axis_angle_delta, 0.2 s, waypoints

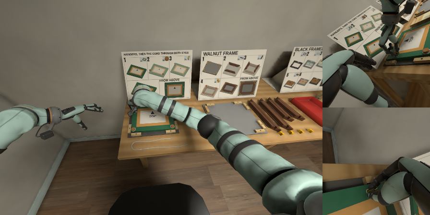R 538 110 38, 0 0 -100, 77 64 0, 0, tips 10 33 103, 15 43 104, 5 37 58. L 448 276 111, 11 -34 -93, -74 60 -31, 81, tips 13 10 103, 18 -89 104, 3 -90 105. Base. Head -5 42. Camera 135 -5 518, 66 -7 -75, -9 -100 1

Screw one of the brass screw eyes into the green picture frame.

right position: 0.0 -0.1 0.0; rotation: -0.01 0.00 -1.00 11.5; thumb: 0.3 0.3 -0.1; index: 0.0 -0.3 -0.1; middle: 0.0 0.0 -0.2
left position: 0.0 0.0 0.0; thumb: 0.0 0.0 0.0; index: 0.0 0.0 0.0; middle: 0.0 0.0 0.0
base: 0.0 0.0 0.0
